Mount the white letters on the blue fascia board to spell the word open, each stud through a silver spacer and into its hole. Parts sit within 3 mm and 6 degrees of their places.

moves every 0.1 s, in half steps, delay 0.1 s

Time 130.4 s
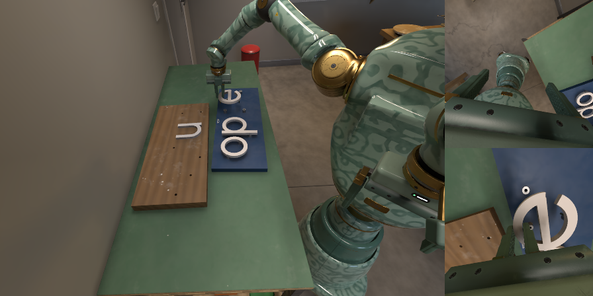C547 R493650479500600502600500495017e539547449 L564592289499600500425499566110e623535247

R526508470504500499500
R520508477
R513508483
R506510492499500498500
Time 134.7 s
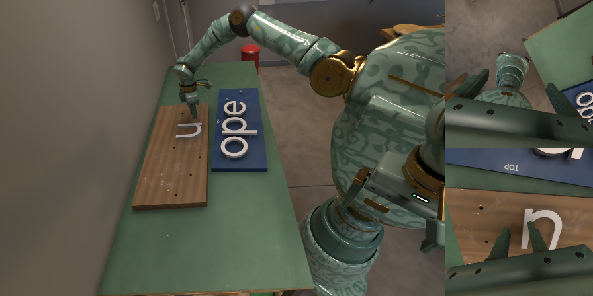C547 R457652448501600500519500402034e513557433 L564592289499600500425499566110e623535247

R474524483500528500500
R490522495
R497512499
R500504500501500502500
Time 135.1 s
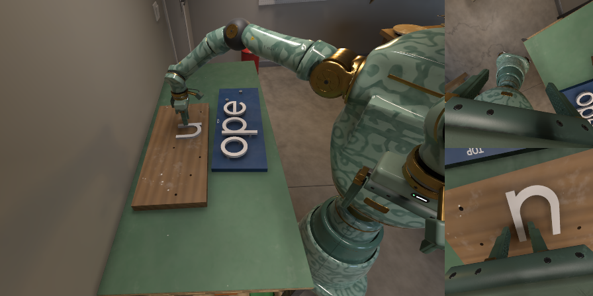C547 R452657445501600500502500400034e511564432 L564592289499600500425499566110e623535247

hold
hold
R501508502
R501518502498498501500
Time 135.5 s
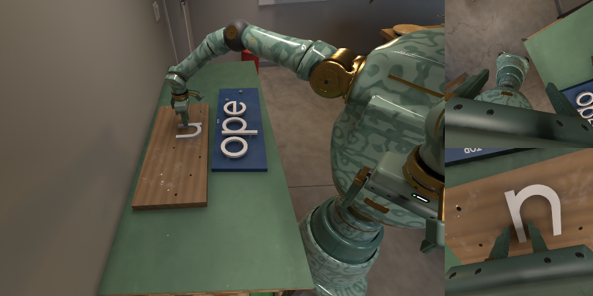C547 R452658445500600500502500400034e511564432 L564592289499600500425499566110e623535247

R500520500
R502518499
R502512499
R502506499500500500466
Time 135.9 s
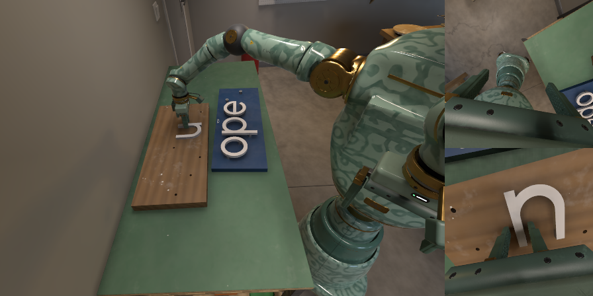C547 R452662445500600499503499400034e511567432 L564592289499600500425499566110e623535247

R500502500
hold
hold
hold
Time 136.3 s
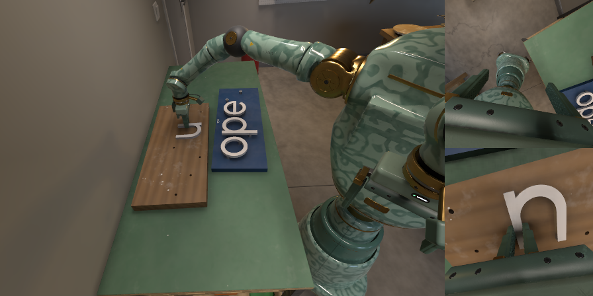C547 R452662445500600499503499400015e511568432 L564592289499600500425499566110e623535247

R501490502
R503478501
R502458499
R500440500
R503434501500504500500e514452504
